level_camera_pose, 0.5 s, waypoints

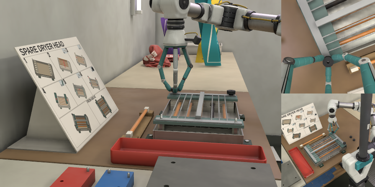R 116 258 1269, 0 100 0, -90 0 -44, 22, tips 0 -18 199, 16 7 199, -15 9 199. Camera 325, 0 21 98, 100 0 0
R529564567500600500410500456022t500500500i500500500m500500500

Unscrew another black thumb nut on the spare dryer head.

R529564567500600500408500540030t500496500i503502500m496501500
